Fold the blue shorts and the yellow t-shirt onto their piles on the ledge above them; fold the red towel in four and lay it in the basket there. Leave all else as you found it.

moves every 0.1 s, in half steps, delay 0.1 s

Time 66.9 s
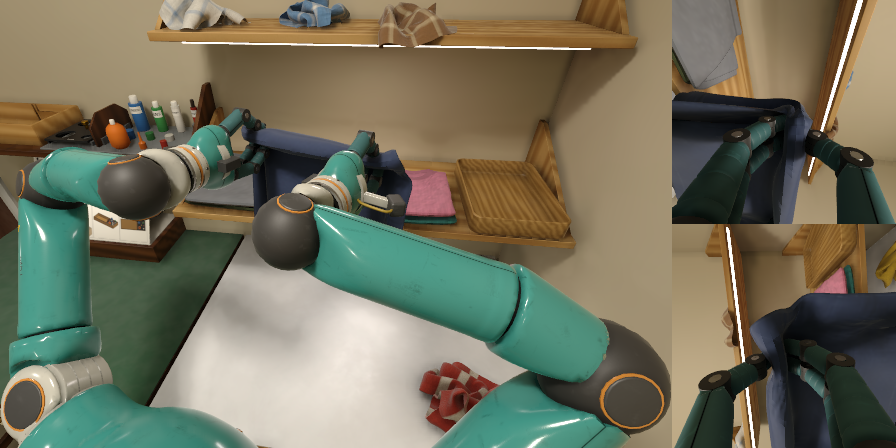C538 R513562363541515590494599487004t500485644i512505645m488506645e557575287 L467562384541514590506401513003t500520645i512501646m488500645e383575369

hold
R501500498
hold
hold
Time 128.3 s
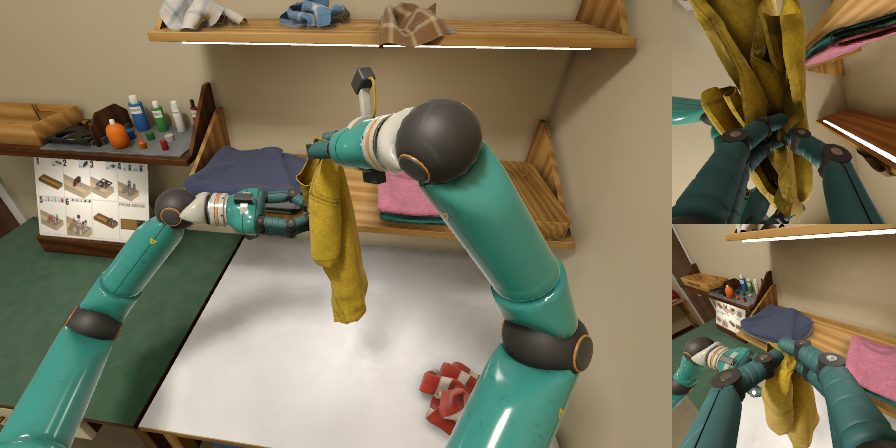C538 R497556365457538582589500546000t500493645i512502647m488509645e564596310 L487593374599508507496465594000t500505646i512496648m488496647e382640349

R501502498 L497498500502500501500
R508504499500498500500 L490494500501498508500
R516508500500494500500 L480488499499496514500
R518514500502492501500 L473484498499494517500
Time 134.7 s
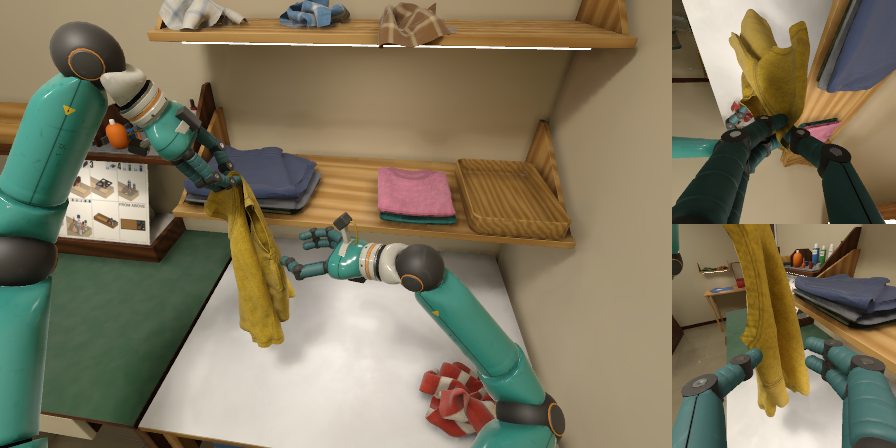C538 R482609366416527547549500587047t500468645i512531646m488531647e575647309 L454574373546584527502468595000t500504646i512496648m488496647e388583334

R530518488505490509500
R527520489505490509500
R524522489504490511500
R519522490502492507500
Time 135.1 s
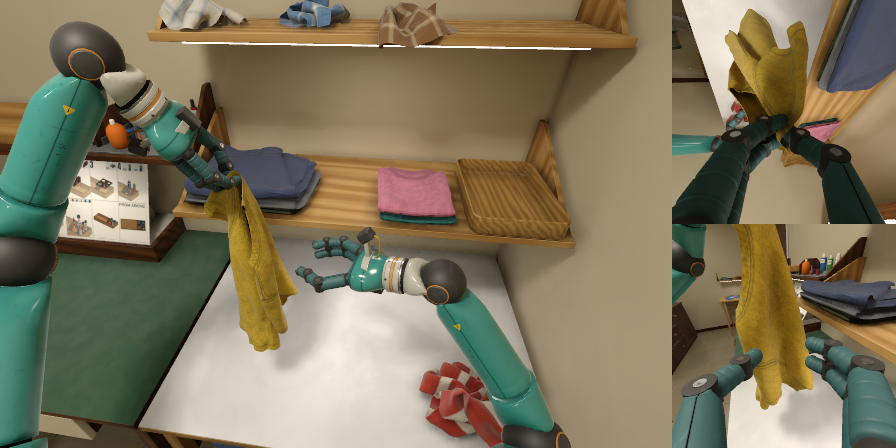C538 R489613363411519541542500591047t500468645i512531646m488531647e578656303 L454574373546584527502468595000t500504646i512496648m488496647e388583334

R514522493500496503500
R511524493502498501500
R511528493
R511530496
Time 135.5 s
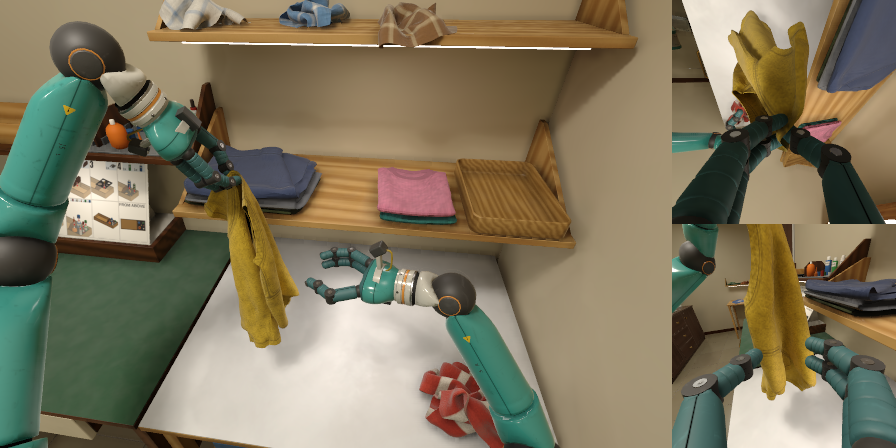C538 R492618361409515538538500592047t500468645i512531646m488531647e578663298 L453574373546584527502468595000t500504646i512496648m488496647e388583334

R508530496
R505534497
R503534497
R501520498
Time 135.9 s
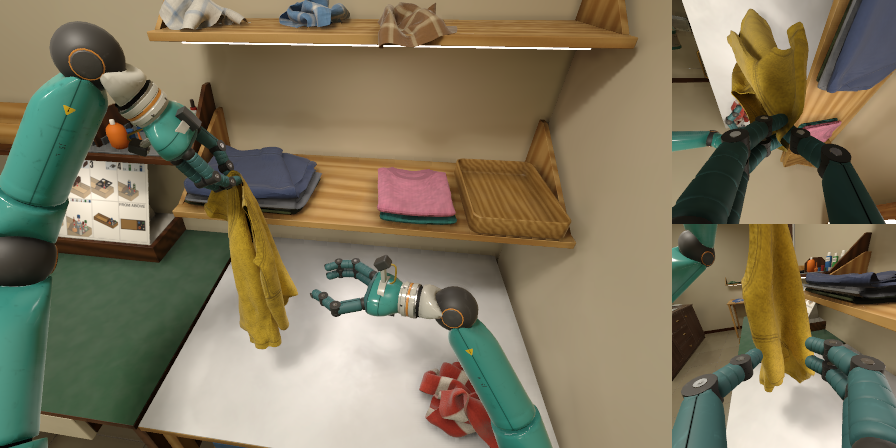C538 R494625360409515538538500593047t500468645i512531646m488531647e579669294 L454574373546584527502468595000t500504646i512496648m488496647e388583334

hold
R500502500
hold
hold
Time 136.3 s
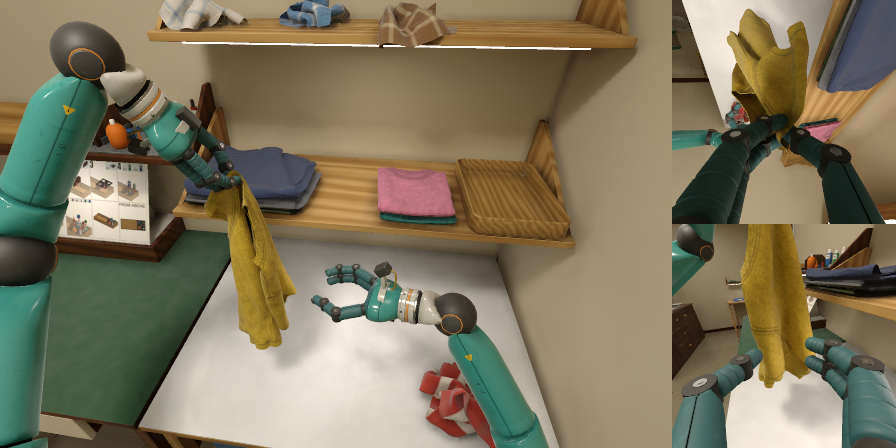C538 R494627360408515538538500593047t500468645i512531646m488531647e579670293 L453574373546584527502468595000t500504646i512496648m488496647e388583334

hold
hold
hold
hold
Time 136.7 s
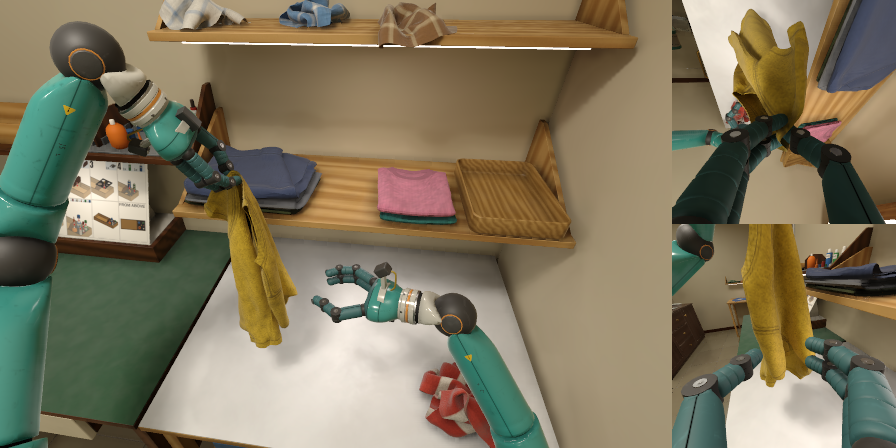C538 R494627360408515537538500593047t500468645i512531646m488531647e579670293 L454574373546584527502468595000t500504646i512496648m488496647e388583334

hold
hold
hold
hold
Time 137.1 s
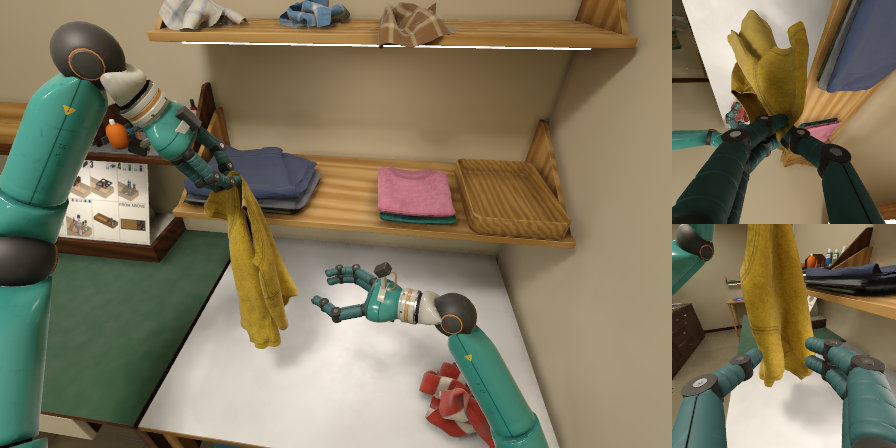C538 R494627360408515537538500593047t500468645i512531646m488531647e579670293 L454574373546584527502468595000t500504646i512496648m488496647e388583334

hold
hold
hold
L500500500500494500500e495494493
R497500500500502500500 L500500500500490500500e492490491
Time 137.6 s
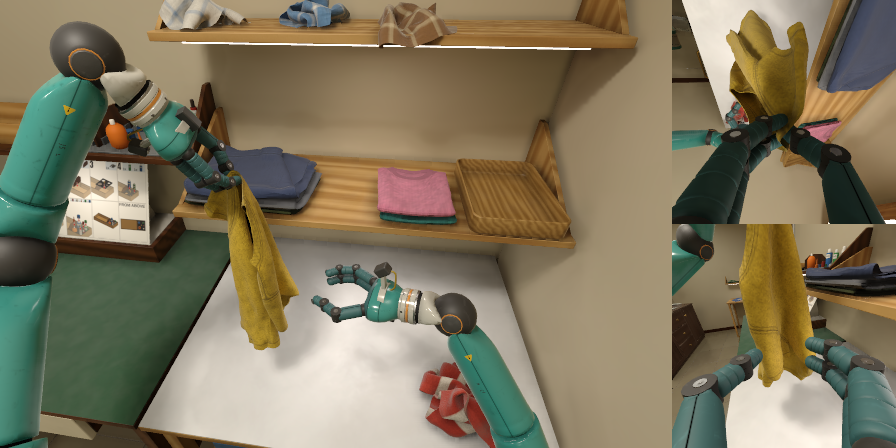C538 R494627360408515538538500593047t500468645i512531646m488531647e579670293 L454574373546584527502468595000t500504646i512496648m488496647e388583334

R497498500500504500500 L500498497500488500500e492490491
R497500500500504500500 L501498498500484500500
R496502499500504500500 L500500500500482500500
R496500499500506500500 L500500500500482500500
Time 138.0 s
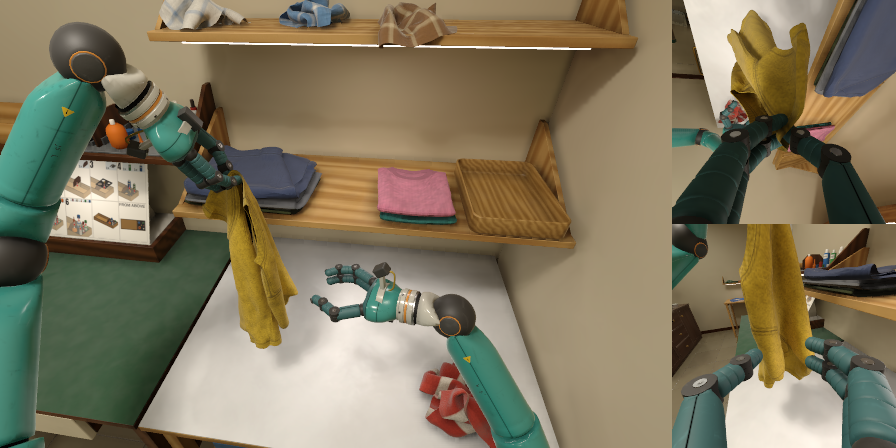C538 R494627360409515539540500592047t500468645i512531646m488531647e579670292 L454574373543584532493468595000t500504646i512496648m488496647e386581333

R497500500500506500500 L500500500500482500500
R497500500502504501500 L501500498500480500500
R496500499500504503500 L501500498500478500500
R496500499500506500500 L501500498500478500500
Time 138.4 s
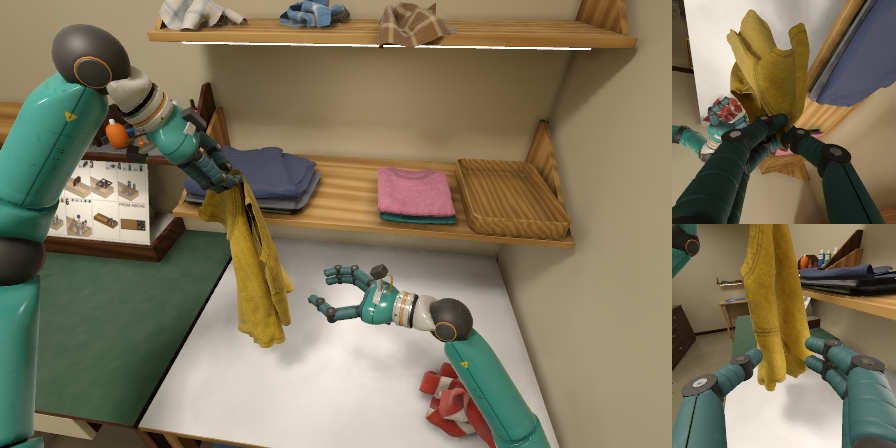C538 R493628360411514543543500590047t500468645i512531646m488531647e580670292 L454574373538584537479468593000t500504646i512496648m488496647e386580332

R496500499500506500500 L501500498500476500500
R494500501502506501500 L500500500500476500500
R494502501500506500500 L500500500500476500500
R494500501500506500500 L501500498500476500500
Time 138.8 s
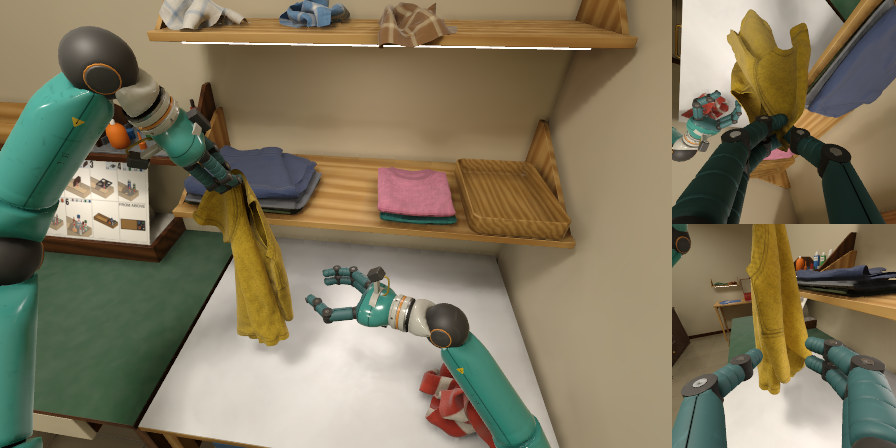C538 R492628360413514547547500588047t500468645i512531646m488531647e581670291 L454575373531584544463469587000t500504646i512496648m488496647e388578330

R496500499502506501500 L503500497500476500500
R496502499502506501500 L501500498500476500500
R494500501499506502500 L500498500500476500500
R494500501500506500500 L500498500500478500500
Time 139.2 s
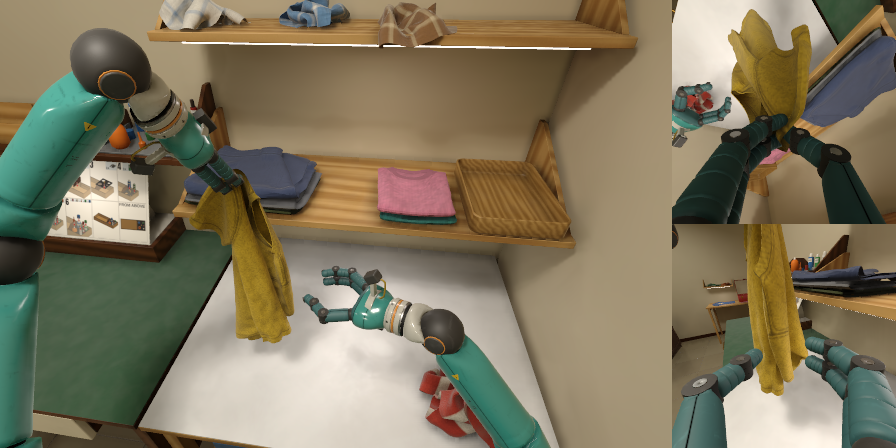C538 R491628360415513551551499586047t500468645i512531646m488531647e581669290 L454575373523584549448469579000t500504646i512496648m488496647e390576329

R497500500500506500500 L500500500500478500500
R497502500500506500500 L501500498500478500500
R496500499502506501500 L501500498500480500500
R496500499 L500500500502482501500
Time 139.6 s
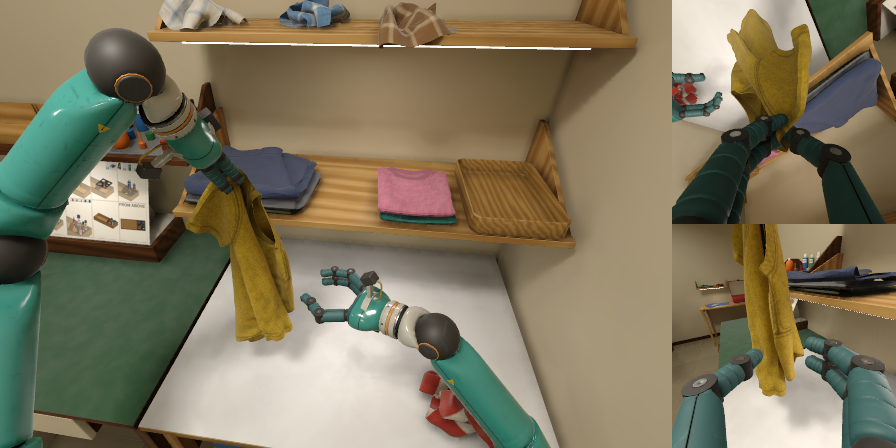C538 R490628360417513555555500583047t500468645i512531646m488531647e581669290 L454574373514585552435469569000t500504646i512496648m488496647e393574328

R497502500500504500500 L502500501500484500500
R497502500500504500500 L503500500500484500500
R497500500500504500500 L501500498500486500500
R497500500 L501498498500488500500
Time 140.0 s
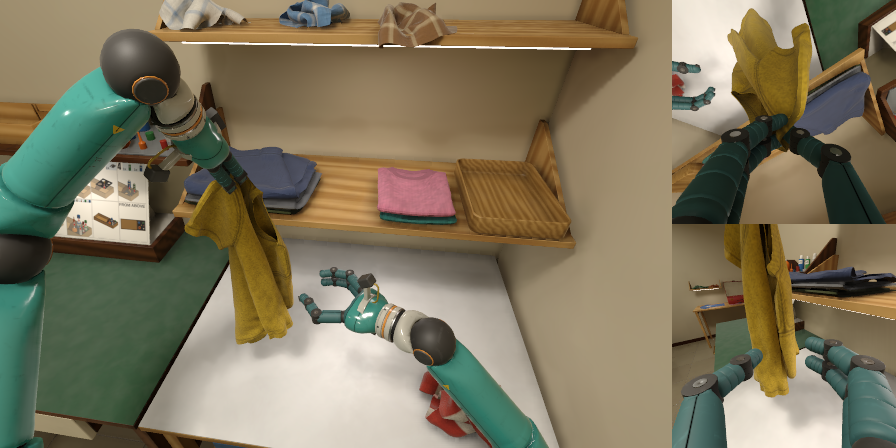C538 R489628360419512558558500581047t500468645i512531646m488531647e581669290 L454575373507585553427468560000t500504646i512496648m488496647e396573327

R497500500500502500500 L500498500500492500500
hold
hold
hold
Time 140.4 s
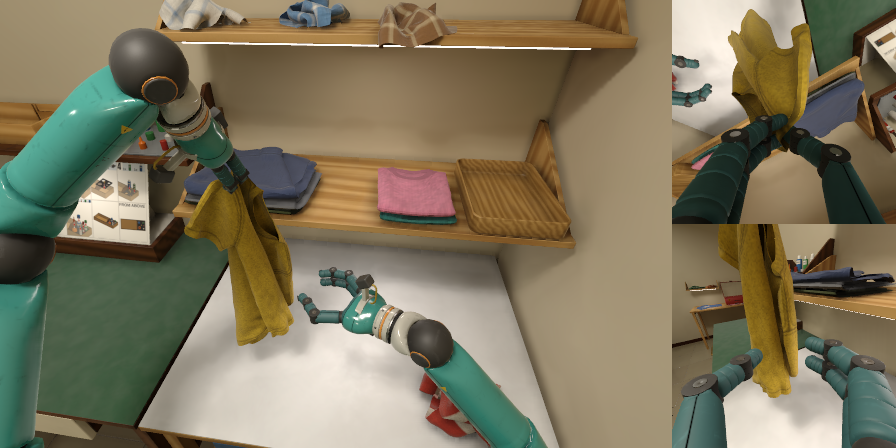C538 R489628360420512559559500580047t500468645i512531646m488531647e581669290 L454574373504585553423468556000t500504646i512496648m488496647e397572327

hold
hold
hold
hold
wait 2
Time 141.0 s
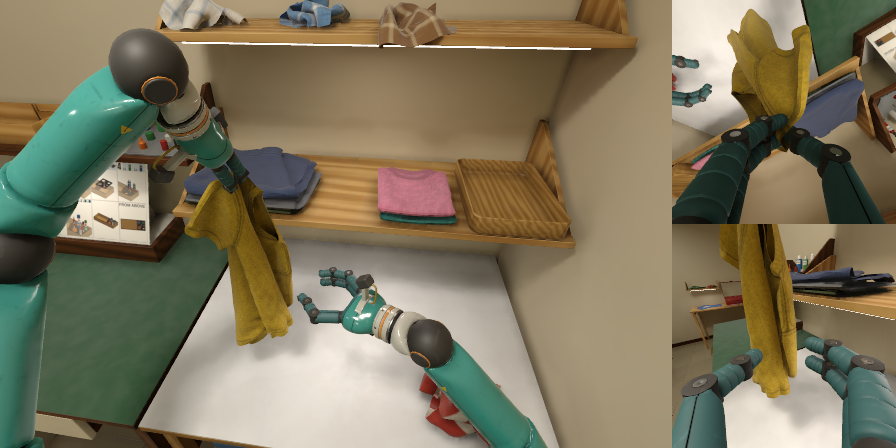C538 R489628360420512559559500580047t500468645i512531646m488531647e581669290 L454574373504585553423468556000t500504646i512496648m488496647e397572327

hold
hold
hold
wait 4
R491500508t500502500m500499500
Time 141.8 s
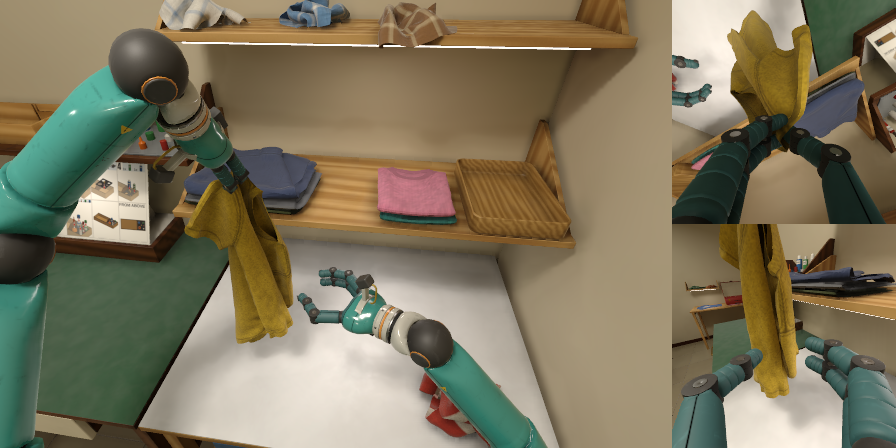C538 R489628360420512559559500580047t500468645i512531646m488531647e581669290 L454574373504585553423468556000t500504646i512496648m488496647e397572327

R482500516t500507498i500495499m500494499
R474502523t500503500i500497500m500497500
R470502527t500507499i500495500m500494499
R469502529t500516496i500488498m500487497
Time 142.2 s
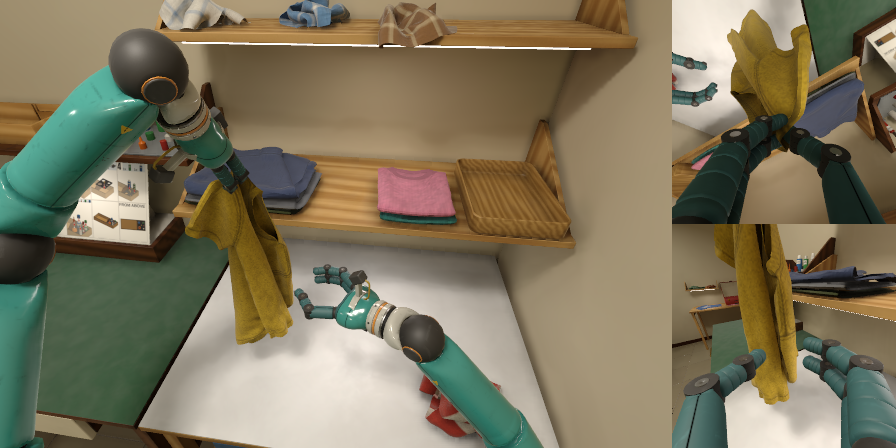C538 R485628363420512559559500581039t500472644i512528646m488528646e579669294 L454574373504585553423468556000t500504646i512496648m488496647e397572327

R468502530t500502500i500498500m500498500
R466502529t500495502i500502501m500503501
R468502526
R474502523
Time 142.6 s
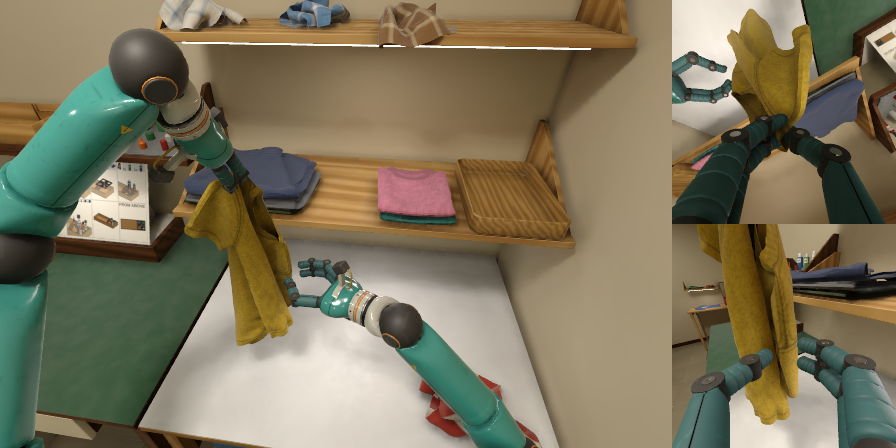C538 R478629370420512559559500581029t500477644i512524646m488523646e572669302 L454574373504585553423468556000t500504646i512496648m488496647e397572327

R479502519
R488502511
hold
hold
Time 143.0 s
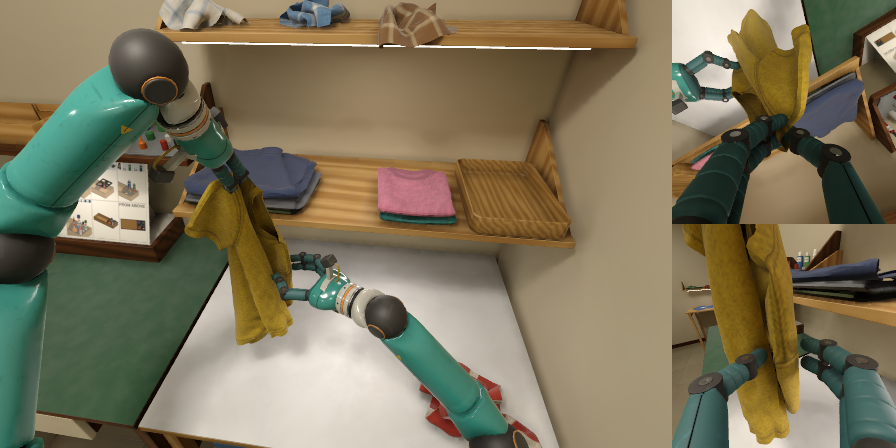C538 R473629374420512559559500580036t500473646i512526647m488526646e568669306 L454574373504585553423468556000t500504646i512496648m488496647e397572327

hold
R500500500
Rt500502500i500498500m500499500
Rt500506500i500495500m500496500
hold
Rt500505500i500495500m500496500
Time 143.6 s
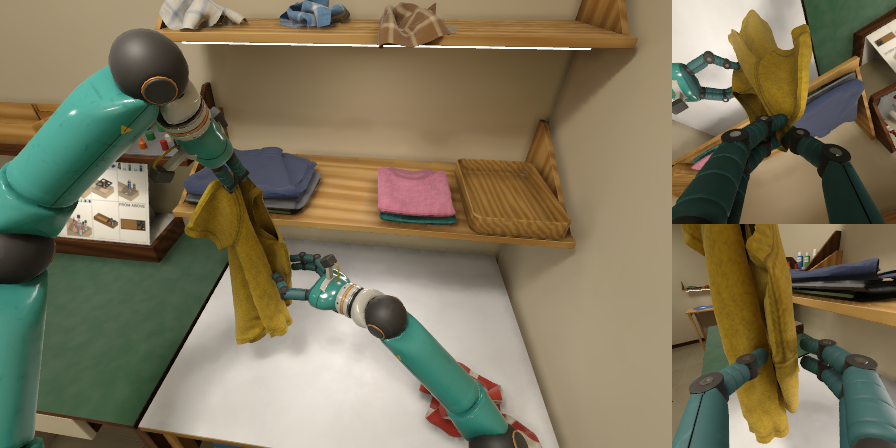C538 R473629374420512559559500580033t500475646i512524647m488525646e568669306 L454574373504585553423468556000t500504646i512496648m488496647e397572327

Rt500505500i500495500m500496500
Rt500505500i500495500m500496500
Rt500505500i500495500m500496500
Rt500505500i500495500m500496500
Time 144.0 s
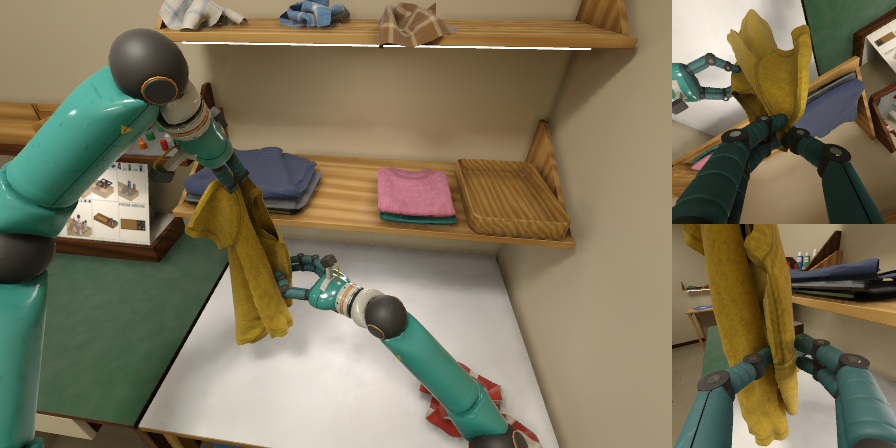C538 R473629374420512559559500580021t500482646i512518647m488520646e568669306 L454574373504585553423468556000t500504646i512496648m488496647e397572327

Rt500505500i500495500m500496500
Rt500505500i500495500m500496500
Rt500505500i500495500m500496500
Rt500505500i500495500m500496500
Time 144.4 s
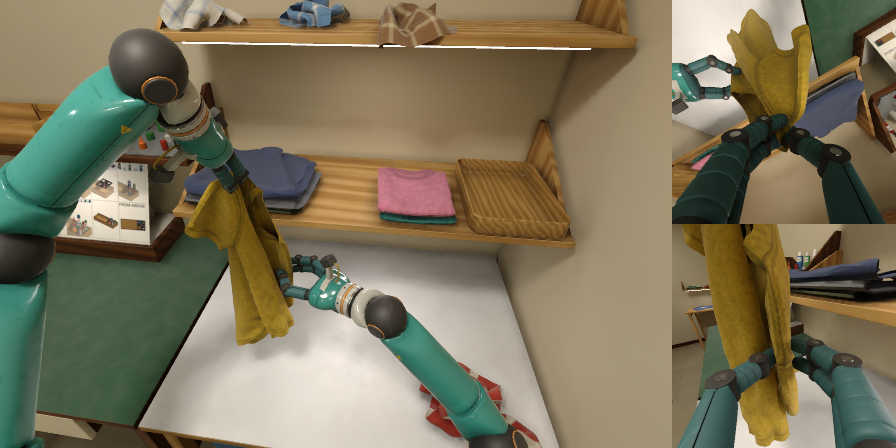C538 R473629374420512559559500580010t500488646i512513647m488516646e568669306 L454574373504585553423468556000t500504646i512496648m488496647e397572327

Rt500505500i500495500m500496500
Rt500505500i500495500m500496500
Rt500505500i500494500m500496500
Rt500506499i500494499m500496500
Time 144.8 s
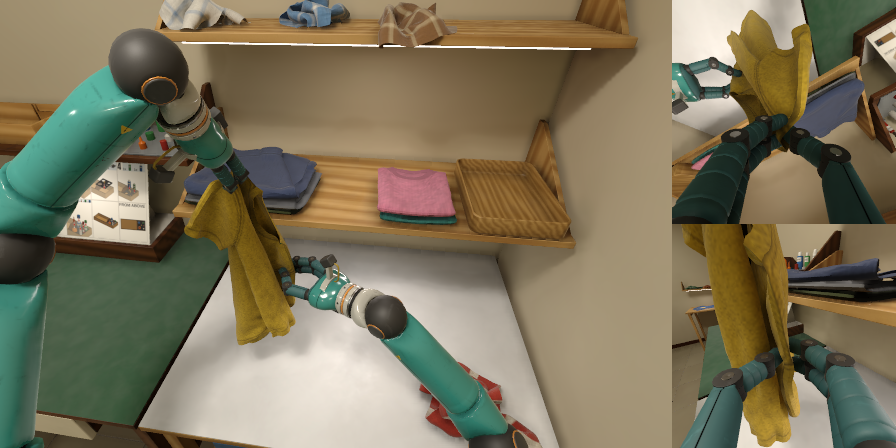C538 R473629374420512559559500580000t500493646i512508647m488511646e568669306 L454574373504585553423468556000t500504646i512496648m488496647e397572327

Rt500505499i500493499m500495500
Rt500503499i500496499m500495500
Rm500494500
Rm500494499
